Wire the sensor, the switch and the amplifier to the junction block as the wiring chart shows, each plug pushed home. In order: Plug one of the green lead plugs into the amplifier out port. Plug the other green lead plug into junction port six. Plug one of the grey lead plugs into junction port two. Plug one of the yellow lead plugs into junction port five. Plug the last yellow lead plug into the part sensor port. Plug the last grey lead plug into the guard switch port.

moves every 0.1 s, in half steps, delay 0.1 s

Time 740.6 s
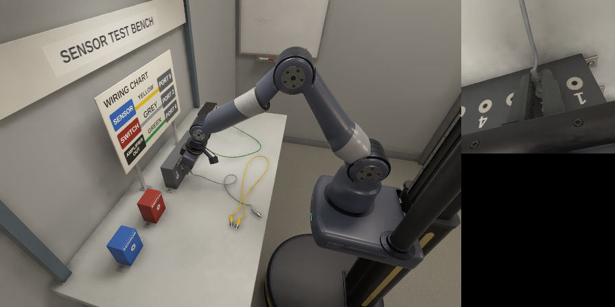C540 R457668417464593510473500404012e543561397

hold
hold
hold
hold
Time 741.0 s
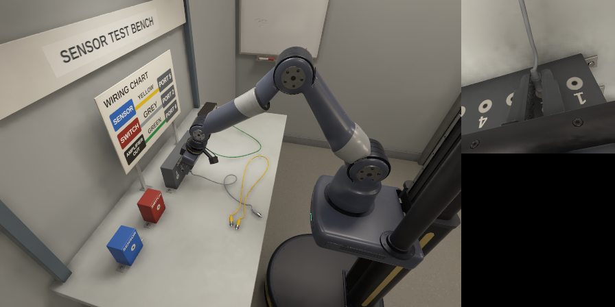C540 R457668417464593510473500404012e543561397

hold
hold
hold
hold
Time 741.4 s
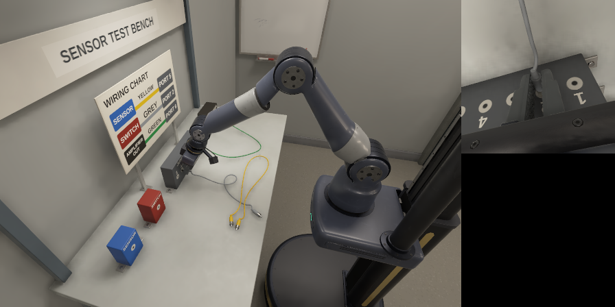C540 R457668417464593510473500404012e543561397

hold
hold
hold
hold
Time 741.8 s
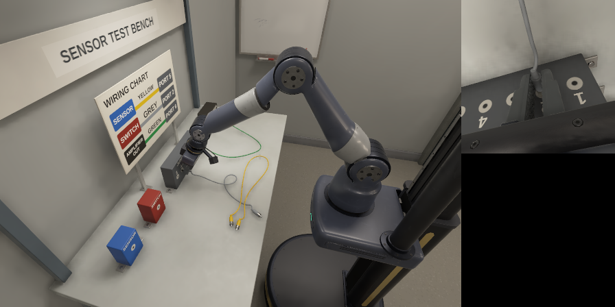C540 R457668417464593510473500404012e543561397

hold
hold
hold
hold
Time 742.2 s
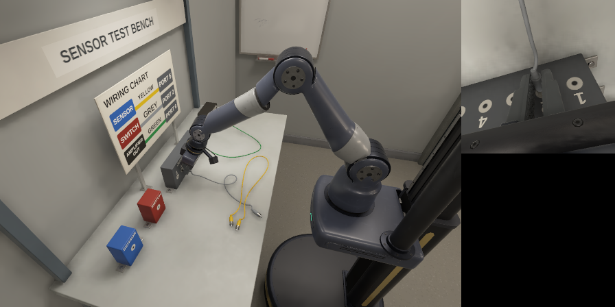C540 R457668417464593510473500404012e543561397

hold
hold
hold
hold
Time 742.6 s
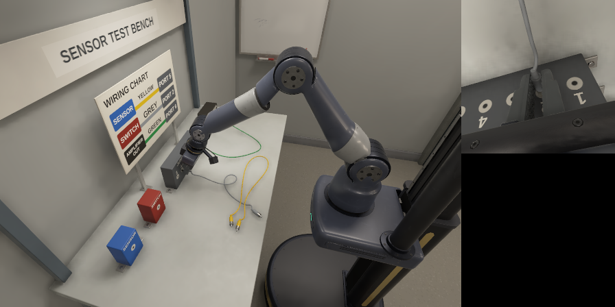C540 R457668417464593510473500404012e543561397

hold
hold
hold
hold
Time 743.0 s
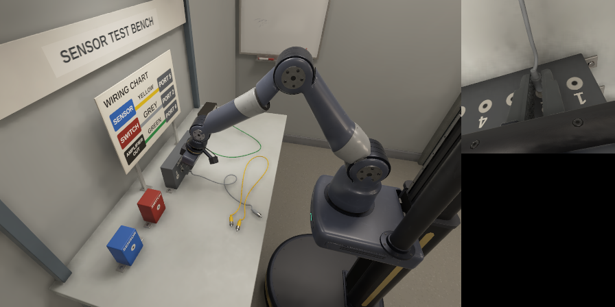C540 R457668417464593510473500404012e543561397

hold
hold
hold
hold
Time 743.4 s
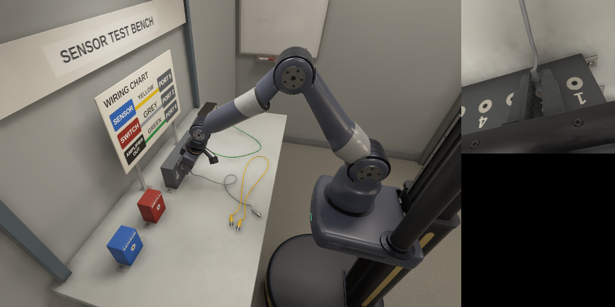C540 R457668417464593510473500404012e543561397

hold
hold
hold
hold
